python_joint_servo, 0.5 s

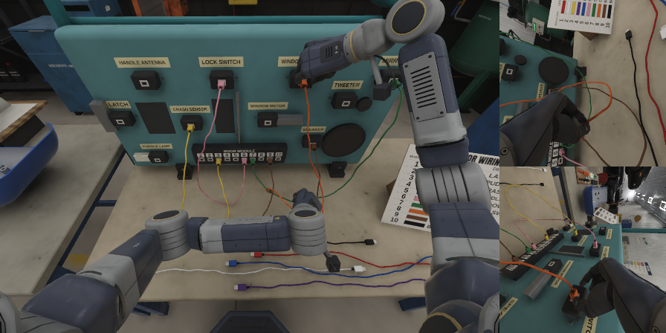R joints 30 80 -37 74 76 -83 -77, 638 -152 464, 71 1 -70, -5 100 -3, 11, tips 15 28 124, 15 66 126, 6 43 74, -10 40 66, -21 39 59. L joints -12 49 -74 92 3 -89 28, 418 -137 162, 39 32 -86, -65 76 -1, 0, tips 15 -41 124, 17 -50 125, 7 -45 63, -10 -43 56, -22 -42 51. Torso joints 591. Base. Head 0 48. Camera 113 -1 710, 67 0 -75, 0 -100 0
right.servo_j([0.529, 1.402, -0.649, 1.297, 1.335, -1.456, -1.345])
right.gripper.move(0.011)
right.move_thumb(0.015, 0.028, 0.124)
right.move_index(0.015, 0.066, 0.126)
right.move_middle(0.006, 0.043, 0.074)
right.move_ring(-0.010, 0.040, 0.066)
right.move_little(-0.021, 0.039, 0.059)
left.servo_j([-0.216, 0.853, -1.297, 1.598, 0.048, -1.561, 0.487])
left.gripper.move(0.000)
left.move_thumb(0.015, -0.041, 0.124)
left.move_index(0.017, -0.050, 0.125)
left.move_middle(0.007, -0.045, 0.063)
left.move_ring(-0.010, -0.043, 0.056)
left.move_little(-0.022, -0.042, 0.051)
torso.move(0.591)
base.move(0.000, 0.000, 0.000)
head.move(0.001, 0.838)

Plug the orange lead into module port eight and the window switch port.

right.move_thumb(0.016, 0.028, 0.124)
right.move_index(0.016, 0.065, 0.126)
right.move_middle(0.006, 0.043, 0.073)
right.move_little(-0.022, 0.039, 0.059)
left.servo_j([-0.245, 0.850, -1.267, 1.607, 0.070, -1.589, 0.507])
left.move_thumb(0.017, -0.058, 0.117)
left.move_index(0.020, -0.033, 0.117)
left.move_ring(-0.010, -0.042, 0.056)
head.move(0.004, 0.837)
